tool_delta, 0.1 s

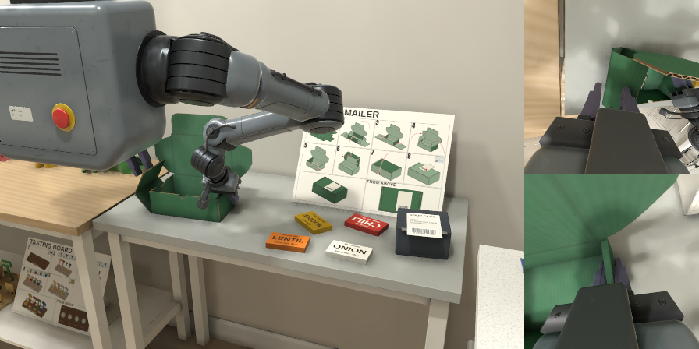R -108 584 1290, 21 78 59, 94 0 -34, 14. L -370 509 1351, 35 93 -12, 88 -37 -30, 36. Base. Camera 616, -1 37 93, 100 3 0

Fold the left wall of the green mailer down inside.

R496498502500502500499 L499508509493500500536 B500500500
